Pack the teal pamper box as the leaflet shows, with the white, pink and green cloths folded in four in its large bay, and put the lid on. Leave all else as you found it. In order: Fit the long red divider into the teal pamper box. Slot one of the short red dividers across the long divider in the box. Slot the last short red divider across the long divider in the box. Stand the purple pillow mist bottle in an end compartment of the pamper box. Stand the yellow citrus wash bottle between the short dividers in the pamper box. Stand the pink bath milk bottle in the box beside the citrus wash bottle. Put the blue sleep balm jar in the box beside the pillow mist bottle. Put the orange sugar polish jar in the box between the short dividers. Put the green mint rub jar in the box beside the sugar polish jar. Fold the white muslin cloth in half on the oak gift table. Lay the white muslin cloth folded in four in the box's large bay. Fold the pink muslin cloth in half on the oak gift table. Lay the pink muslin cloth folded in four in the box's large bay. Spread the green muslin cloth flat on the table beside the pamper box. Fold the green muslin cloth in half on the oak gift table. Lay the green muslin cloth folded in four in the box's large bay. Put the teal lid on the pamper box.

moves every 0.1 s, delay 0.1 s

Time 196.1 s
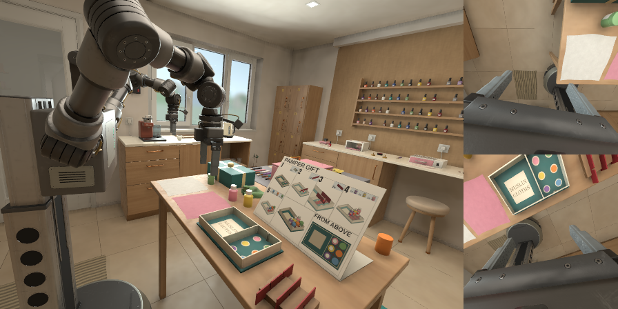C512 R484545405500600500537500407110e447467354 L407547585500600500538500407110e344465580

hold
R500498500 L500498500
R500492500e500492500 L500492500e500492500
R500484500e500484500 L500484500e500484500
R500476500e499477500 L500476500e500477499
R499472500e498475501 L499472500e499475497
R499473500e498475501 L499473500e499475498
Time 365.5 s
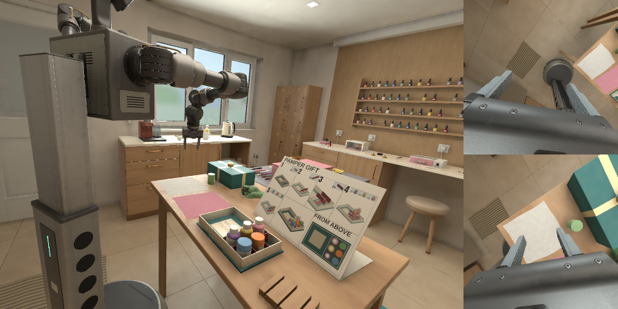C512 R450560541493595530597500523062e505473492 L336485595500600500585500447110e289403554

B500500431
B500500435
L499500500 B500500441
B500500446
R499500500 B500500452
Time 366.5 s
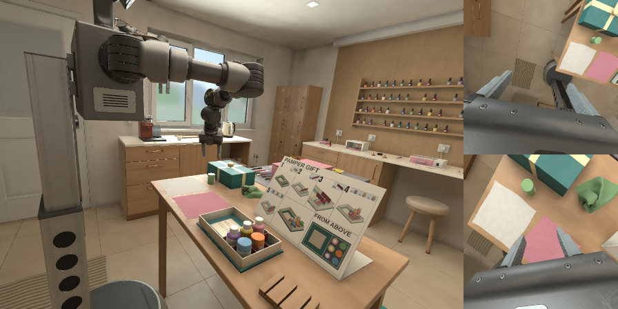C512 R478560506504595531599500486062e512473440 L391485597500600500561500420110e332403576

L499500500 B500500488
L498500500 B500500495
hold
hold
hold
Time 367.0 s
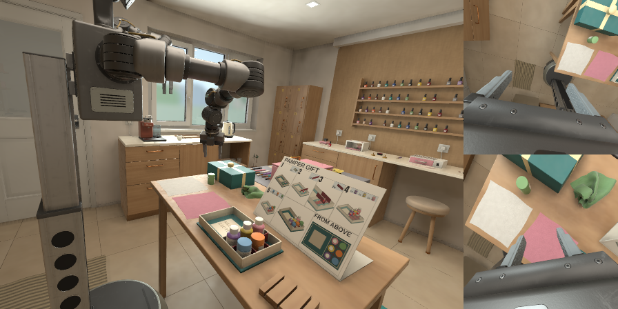C512 R479560504505595530599500484062e512473438 L394485597500600500559500419110e335403577

hold
hold
R500501504
R499503509
R498506518
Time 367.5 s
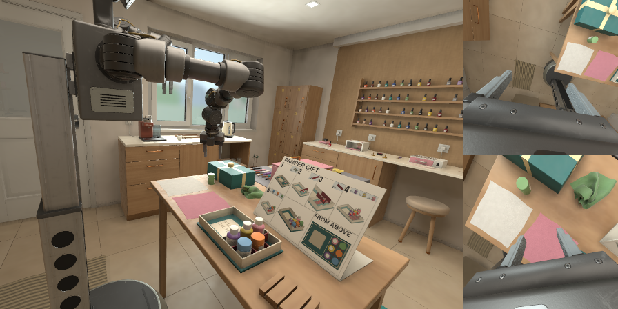C512 R479561505504595530599500484062e511474439 L394485597500600500559500419110e335403577

R497508526500499500500
R497511536
R497512543
R496513546
R496514545501499500500e478509534
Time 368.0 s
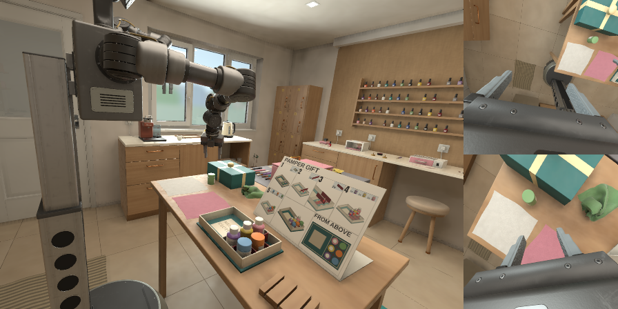C512 R478566523504595530599501485062e504479453 L394485597500600500559500419110e335403577

R496514545
R496513544501499499500
R496512538500499499500
R497510532
R498507523
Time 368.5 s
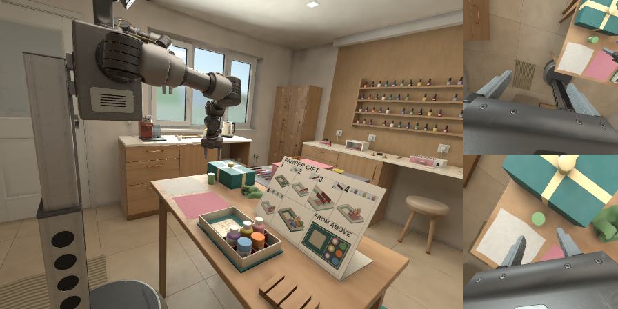C512 R477573543504595530599500487062e492483468 L394485597500600500559500419110e335403577

R499504514
R500501506
R500500502
hold
hold
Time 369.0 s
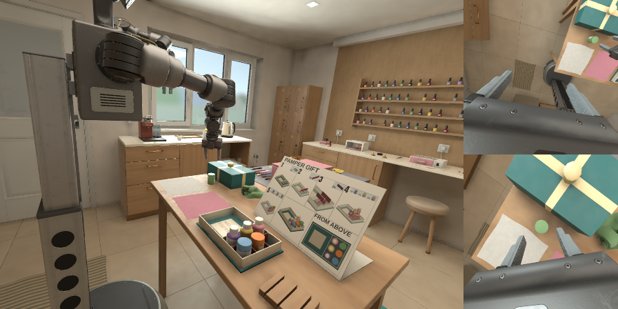C512 R476574547504595530599500487062e489484471 L394485597500600500559500419110e335403577

hold
R500502500 L500502500
R500508500e501507500 L500509500e500509500
R500517499e501516500 L500517499e500518500
R501525499e501523500 L500525500e500525500
R501527500e500526500 L500527500e500525501
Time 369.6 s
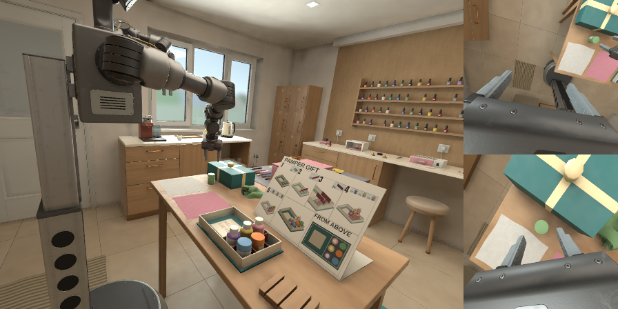C512 R476578547504595531599500487062e489490471 L394489597500600500559500419110e335409577

R501526500e500525500 L500526500e500524501
R500521500e501522500 L500521500e500522500
R500513500e501515500 L500513499e500517498
Re501507499
hold
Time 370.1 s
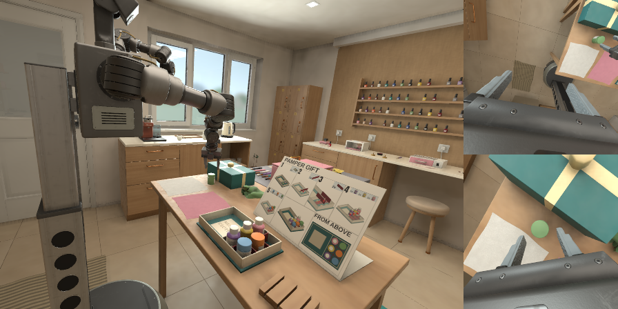C512 R476589547504595531599500487062e489499471 L394500597500600500559500419110e334418577

hold
hold
hold
R499505501
R499510501500500500497 L500500500
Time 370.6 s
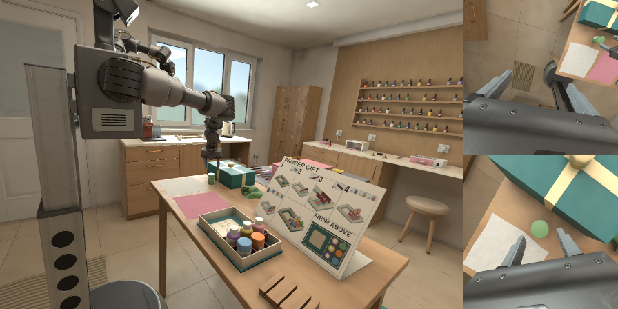C512 R476589547504595531599500487062e489499471 L394500597500600500559500419110e335418577

R499517502
R500523503
R499527504
R499527505
R499521504
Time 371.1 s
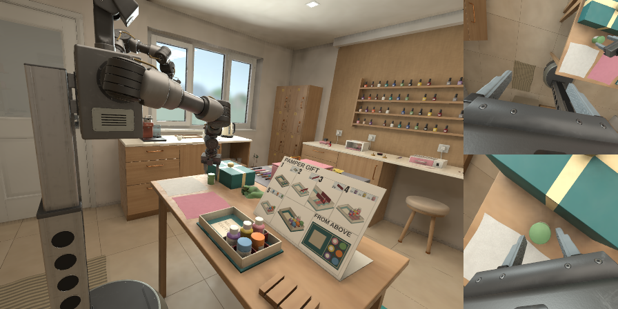C512 R476600549504595530599500487059e484507473 L394500597500600500559500419110e335418577

R499514502
R500507500
hold
hold
hold
hold
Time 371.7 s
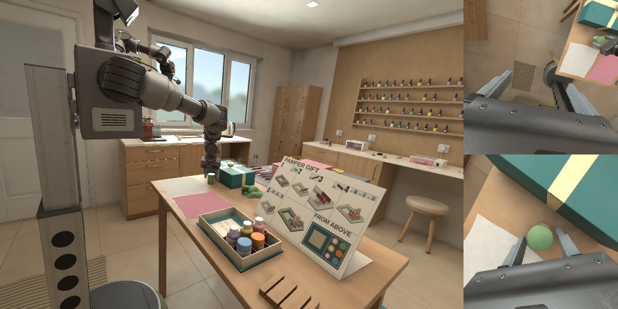C512 R476604550504595531599500487059e483510474 L394500597500600500559500419110e335418577

R500499500500499500460
R500500500500499500460
R500500500500500500460
R500500500500501500460
R500500500500500500490
R500500500500500500490e500497501
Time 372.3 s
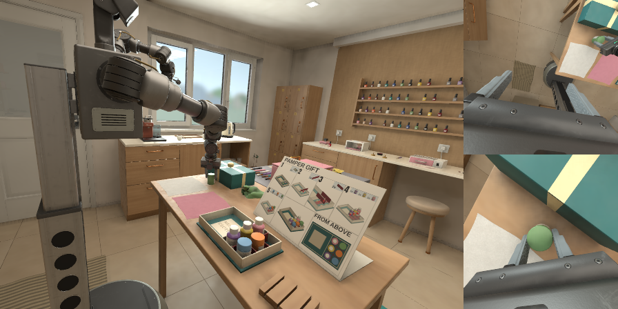C512 R476604550504595531599500487044e482510474 L394500597500600500559500419110e335418577

R500500500500500500490e500497501
Re500498500
hold
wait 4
R500497499
R500494497
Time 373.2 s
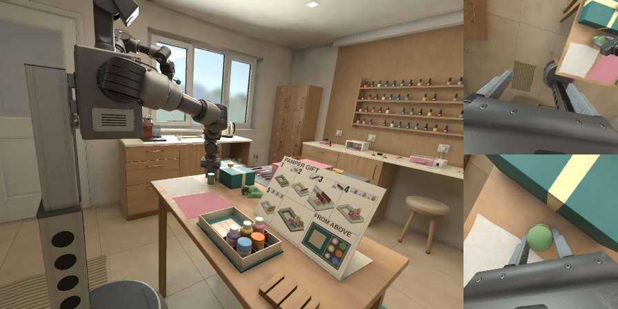C512 R476604550504595531599500487044e483509474 L394500597500600500559500419110e335418577

R500487496
R500483493
R502480489500499500500
R505482482500497500500
R512486474500494500500
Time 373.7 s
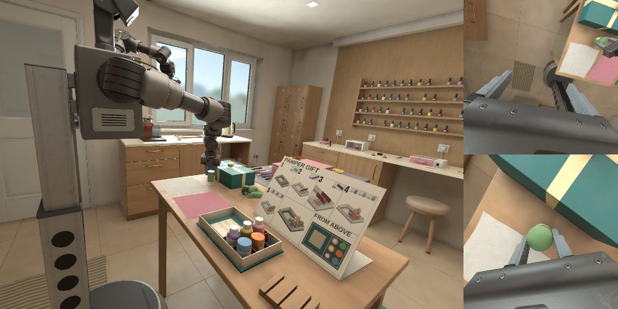C512 R476597546504595531599499488044e489504470 L394500597500600500559500419110e335418577

R517492467500492501500e530488470
R521495464500490501500e530489466
R521496463500490500500e527490467
R521496462500490500500e525492466
R520496463500490500500e523492465
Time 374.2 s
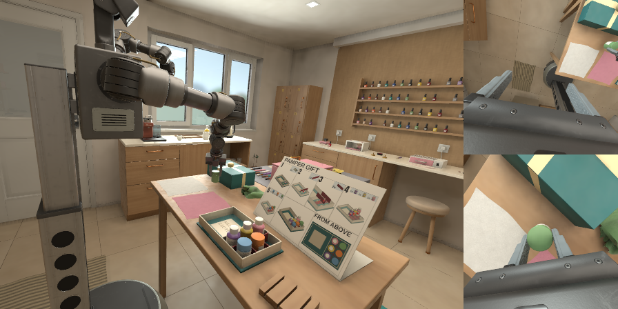C512 R485593529499595531600500503044e503499454 L394500597500600500559500419110e335418577

R520496463500490500500e521492464
R520497462500491500500e519492464
R521496463500491500500
R521496463500490500500
R521496463500490501500
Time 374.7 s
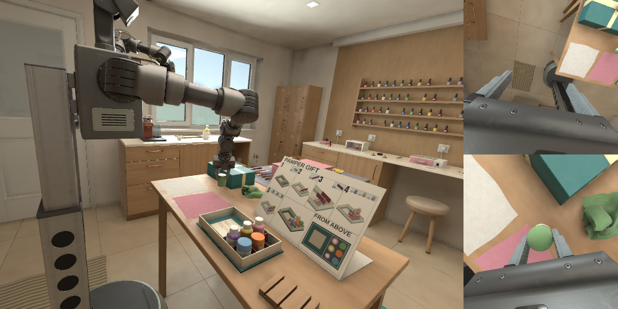C512 R495591511495595531598499519044e512495435 L394500597500600500559500419110e335418577

R521496463499490501500
R521496463499491500500e509489468
R520496463500491500500e508488466
R520496462500490500500
R521496462500490500500
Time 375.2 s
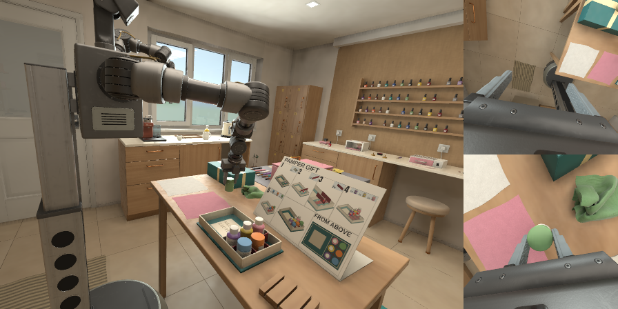C512 R505590492489595529594500535044e516490418 L394500597500600500559500419110e335418577

R520494463500489500500
R519494462500489500500
R519493462500488500500
R519493462500488500500e501487473
R519493462500488500500
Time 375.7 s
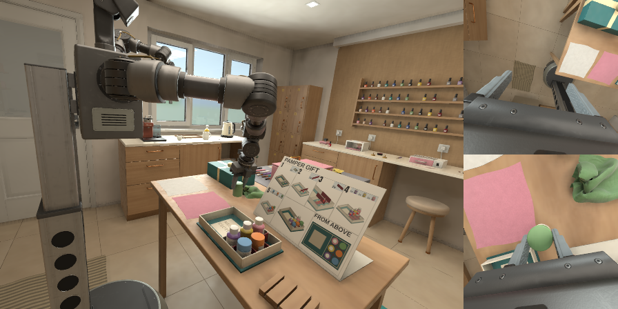C512 R514587473484595527585500553044e517486402 L394500597500600500559500419110e335418577

R519492462499487500500
R518492462499487500500e499496475
R518492461500487500500
R518493462500488500500
R519493462500488500500e497495481
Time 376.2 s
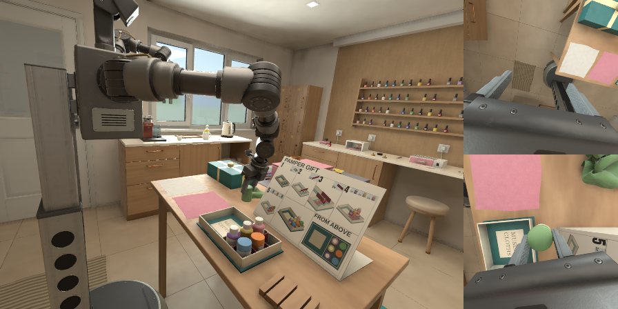C512 R523583454478595522571500570044e516482390 L394500597500600500559500419110e335418577

R519493462499488500500e498499482
R518494462500487500500
R518496462500485500500e498500488
R518497461500484500500e499501490
R518499461499483500500e500504494
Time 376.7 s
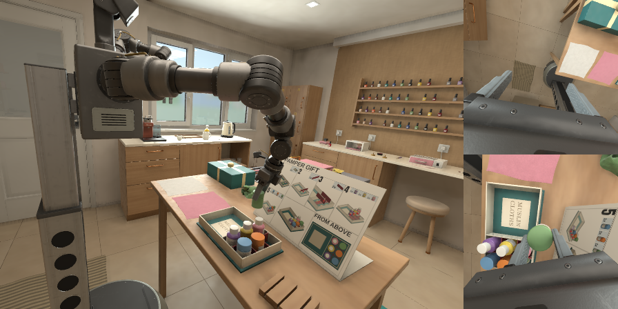C512 R532580435473595517553500585044e515482382 L394500597500600500559500419110e334418577

R517500462499483500500e499503497 Le500500499
R516501465500483500500e501500502
R514500468500485499500e500500500
R511501473500487499500e499503500
R509500479499490500500
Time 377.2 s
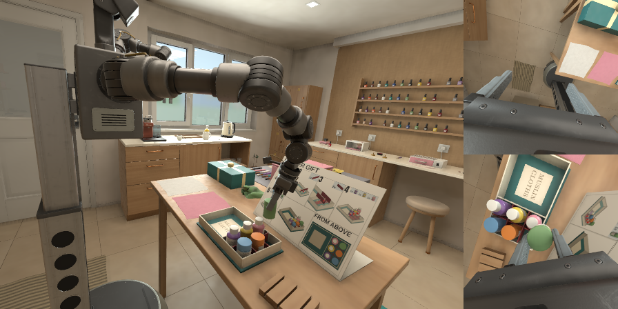C512 R540581417470595509528500596044e515483382 L394500597500600500559500419110e335417577

R507500486500493500500
R505500491500495500500
R502500495
hold
hold
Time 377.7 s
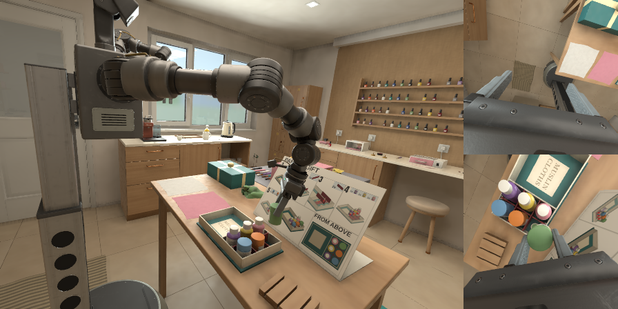C512 R543581412470595506519500598044e515484383 L394500597500600500559500419110e335418577

R499501499
R498503497
R496507494
R495511491
R493515489500499500500
R492518489
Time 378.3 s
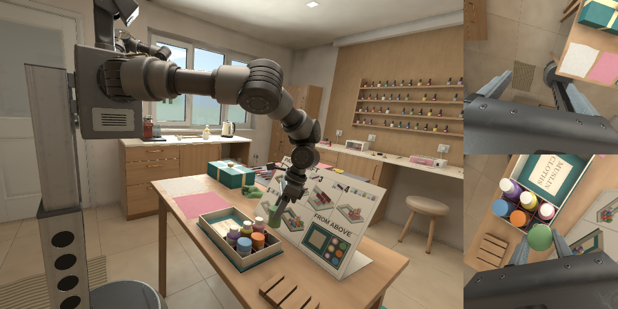C512 R541584409470595506519500598044e514486380 L394500597500600500559500419110e335418577

R492518492e497514491
R493515496e498515493
R495511499e499510497
R497507500
R499504500
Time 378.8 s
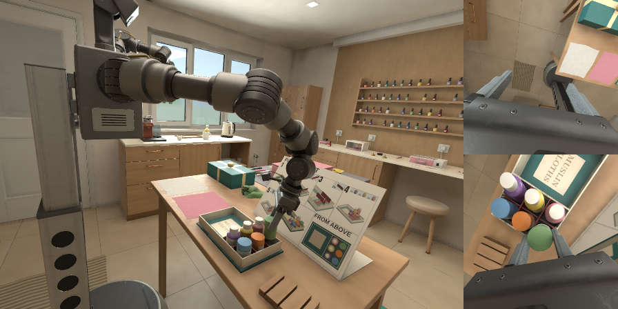C512 R538592406469595506518500598044e513491378 L394500597500600500559500419110e335418577

hold
hold
hold
R501503499
R501507499500499500500
R501511499
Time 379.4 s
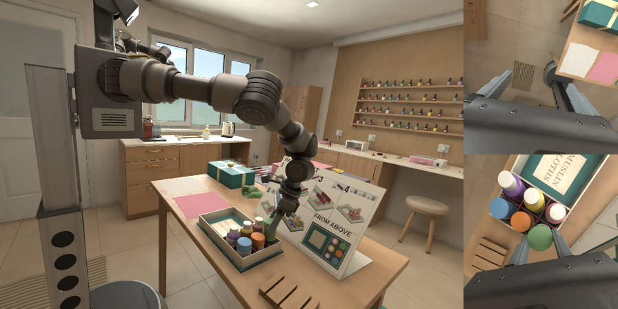C512 R538593406470595506518500598044e513492379 L394500597500600500559500419110e335418577

R501514500
R500515500
R500515500
R500512500
R500510500
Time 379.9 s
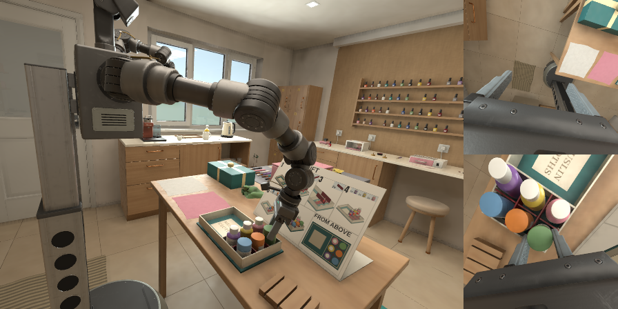C512 R538600406469595506517500598044e514497382 L394500597500600500559500419110e335418577

hold
R500502501
hold
hold
R499501500500500500510
R499501500500500500508
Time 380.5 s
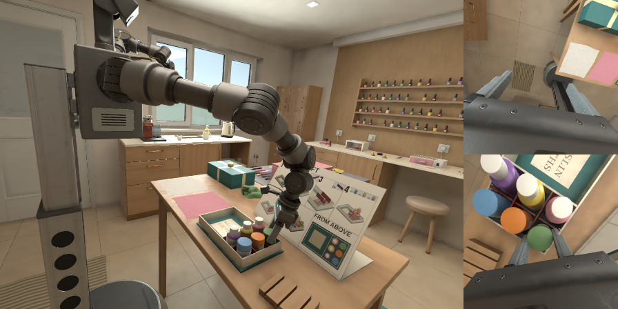C512 R538602406470595505517500598044e514498382 L394500597500600500559500419110e335418577

hold
hold
R500500500
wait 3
R500495500
R500489500
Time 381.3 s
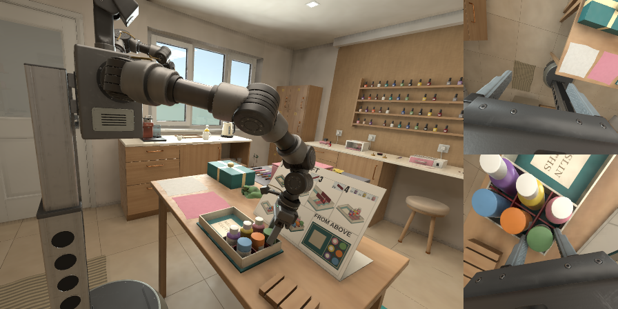C512 R538602406470595505517500598052e514497382 L394500597500600500559500419110e335418577

R500480500
R500472500
R499463501
R497459504500501500500
R491464512499504498500
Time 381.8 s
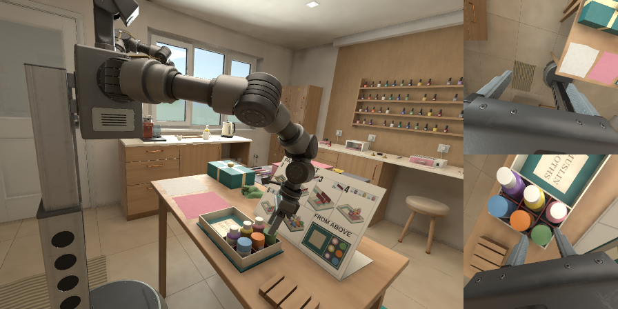C512 R538590406470595505517500598052e513489376 L394500597500600500559500419110e335418577

R484475521499507497497
R477487530498510496500
R473494536498512496500e500496496
R471498539498513496500
R471498540498513496500
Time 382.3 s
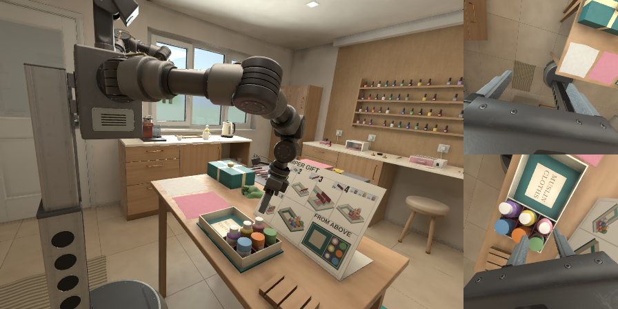C512 R529580419477597506532501595049e512485372 L394500597500600500559500419110e335418577

R470497540498513495500
R471497539498513495500
R470498539498513495497
R471498539498513495500e508500529 Le499500500
R471498539498513495500e508499535
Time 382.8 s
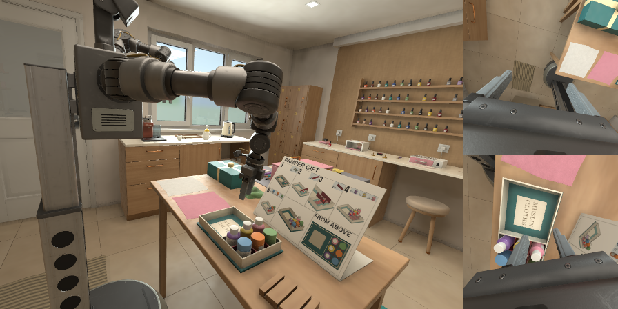C512 R514579439487599506552501585049e515486382 L394500597500600500559500419110e335418577

R471498539498512496500e508500541
R473500540499510497500e506503543
R475502542499508497497e504505547
R476504542499506498500e502504552
R477505544499505499500
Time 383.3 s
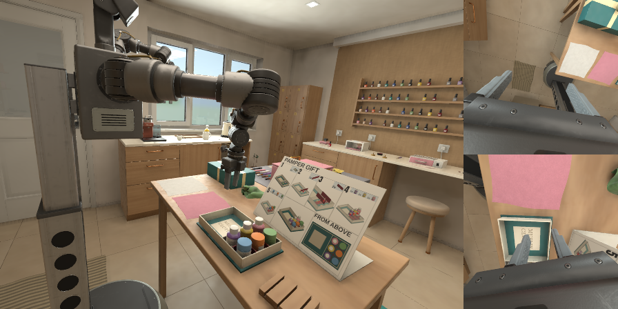C512 R501579459495600505566500575043e517487404 L394500597500600500559500419110e335418577

R478506543499505499500
R478505544499504499500
R478506543499504499500
R478506543499504499497
R478506543499504499500
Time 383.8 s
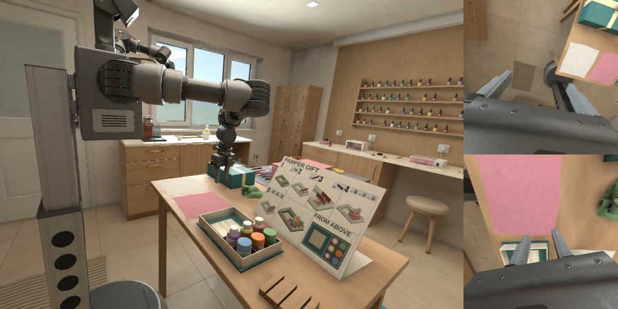C512 R491582481497600503572500569043e514491430 L394500597500600500559500419110e335418577

R478505544500504499500
R478505544500505499500
R478506543499505499500e477504545
R477506544499504499500e473503547
R478506544499504499497e471504544
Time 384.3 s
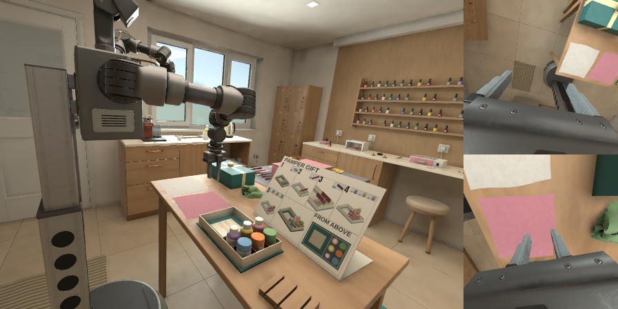C512 R480585503498600502577500564040e504494454 L394500597500600500559500419110e335418577

R478506544499504499500e469507541
R478505543500504499500e467505541
R480505537500504499500
R485504530500503499500
R489502521500502499500
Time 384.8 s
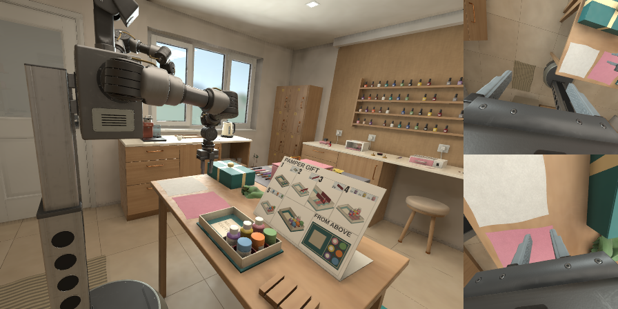C512 R470588524500600500581500558037e488496472 L394500597500600500559500419110e335418577

R494501513500501499500
R497500506
hold
hold
hold
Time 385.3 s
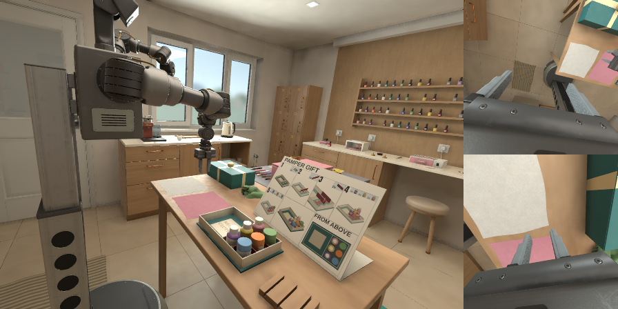C512 R467589529500600500582500557037e485497476 L394500597500600500559500419110e335418577

hold
hold
L499500500
L496501502500499499500
L492503504499498498500
R500500500 L487505505498497497500e483505502
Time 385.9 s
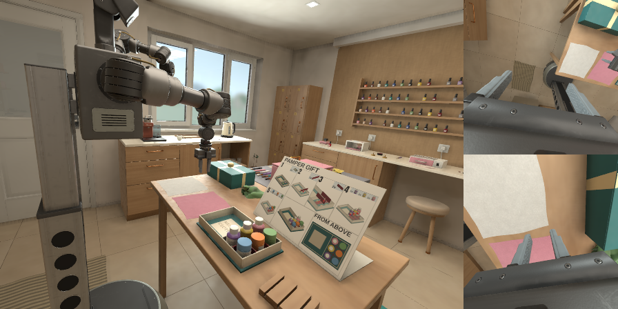C512 R467589529500600500582500557037e485497476 L393500598501600500560499420110e332419577

L482508506498496497500e478506501
L479510507498496496500e473509501
L477514506497495494500e468515503
L475519505495495493500e463519503
L475524502494495492500e462523503
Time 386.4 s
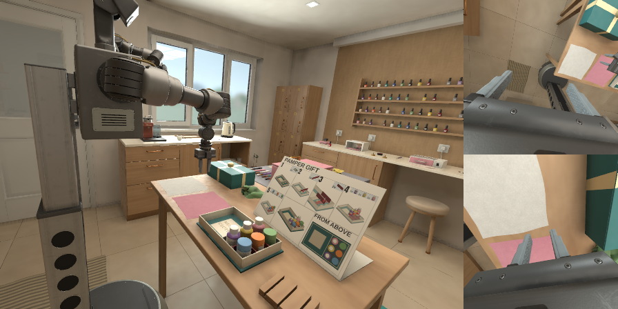C512 R467589529500600500582500557037e485497476 L382506601510599495565489425110e318425579

L476529500493495491500e460529504
L480533496492495490500e460535505
L485537492491496489500e463542507
L491542488491498488500e464548507
L497545486491500487500e469555509
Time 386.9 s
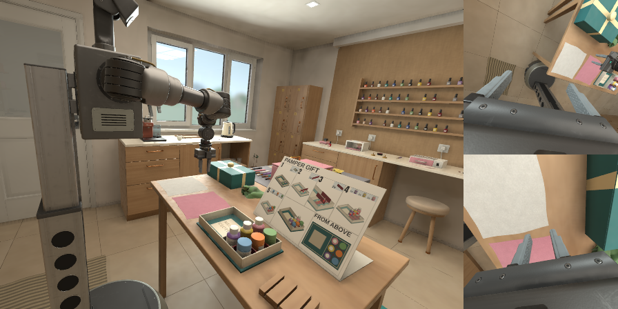C512 R467589529500600500582500557037e485497476 L373523598528594482566467433110e299443582

L505549485491501487500e476561511
L513552484491504487500e485567514
L521554483492506488500e495570516
L529556480494510489500e508572519
L537556476496513490500
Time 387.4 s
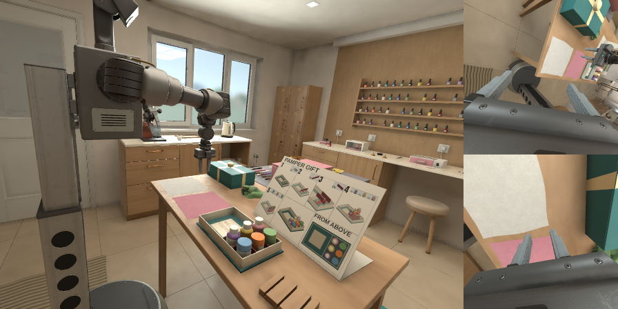C512 R467588529500600500582500557037e485497476 L380549590545582465551444434110e294476589

L544554470498516490500e532566521
L549550465500519492500e544559520
L554544461503523493500e555549520
L553540458505525494500e563542518
L551535458507527495500e569530516
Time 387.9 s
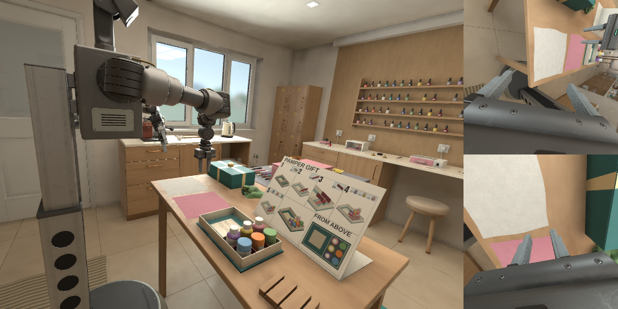C512 R467589529500600500582500557037e485497476 L404574572541576450517440422110e317505598

L547528461509528496500e572518513
L542524465512529496500e575508510
L537520469514530497500e575499506
L532517477516530498500e573491502
L528513486518529498500e569482499
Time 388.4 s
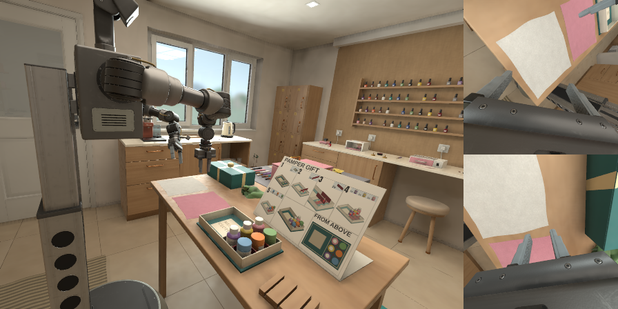C512 R467589529500600500582500557037e485497476 L425585556520585451471457414110e354508602

L524510494519527499500e564478495
L520507501519526499500e560475492
L517504507519524500500e552473490
L515501513518521500500e545472489
L514498516517519501500e539473488
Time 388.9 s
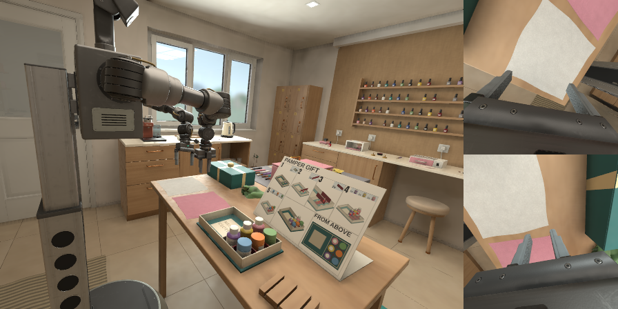C512 R467589529500600500582500557037e485497476 L435589557505597475435484426110e381496598

L513496518516516501500e535474487
L511495517514514501500e528478488
L509493515512511500500e522479490
L506495512509508501500e517485492
L505495509507506500500e511489495
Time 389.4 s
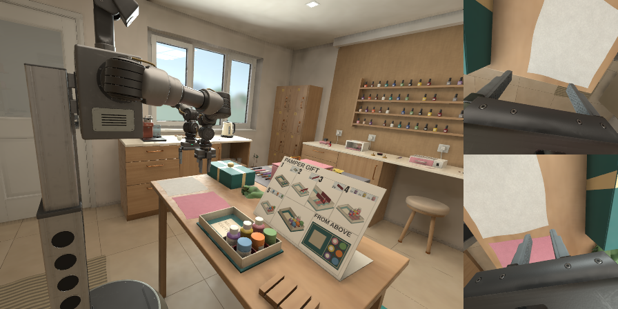C512 R467589529500600500582500557037e485497476 L440586565500600497420498441110e394485592

L503498506e505495497
hold
hold
L500499499
hold
hold
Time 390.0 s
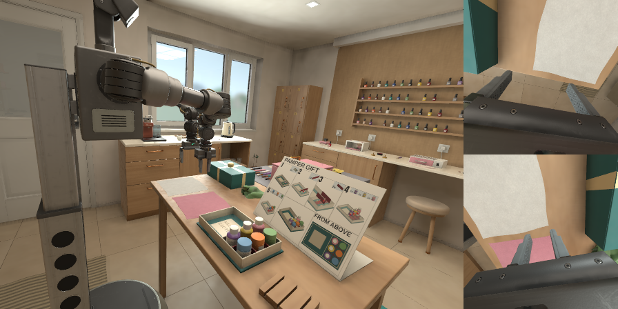C512 R467589529500600500582500557037e485497476 L441586566500600500418500443110e396484591

hold
R500503500 L500503500500500501460
R500506500 L500506500500500501460
R500510499 L499512499500500500460
R499514499 L499516500
R499517499 L499519500500500500460
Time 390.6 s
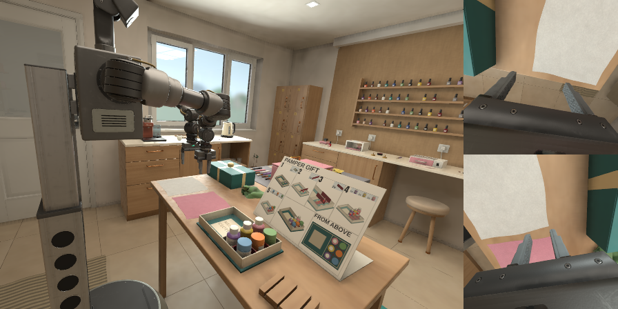C512 R467592528500600500582500557037e484499476 L441590566500600500418500443080e396487591

R499518500 L499519500501500500460
R500517500 L499519499501501500470
R499517499 L500519499
R499517499 L500519499500500500500
R499518499 L499520499
